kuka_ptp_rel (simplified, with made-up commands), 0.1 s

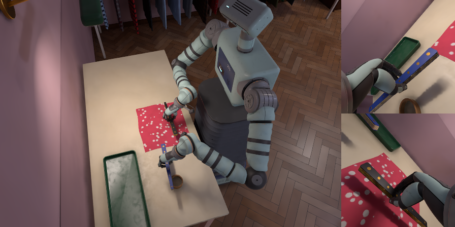R joints 40 18 -66 116 48 -127 123, 358 10 57, 0 0 -100, 100 1 0, 13, tips 12 25 104, 17 50 106, 4 51 106. L joints 18 57 -23 123 58 -89 73, 442 282 103, 0 0 -100, -100 0 0, 13, tips 13 -25 104, 19 -50 105, 3 -51 105. Torso joints 287. Base. Camera 528 728 1133, -14 -57 -81, -97 23 0

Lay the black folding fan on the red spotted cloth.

R: PTP_REL {A1 0.48, A2 0.52, A3 -1.74, A4 -1.19, A5 -1.31, A6 2.45, A7 0.36}
R: GRIP(0.0)
L: PTP_REL {A1 0.07, A2 0.06, A3 0.06, A4 0.06, A5 0.14, A6 -0.10, A7 0.05}
L: GRIP(0.3)
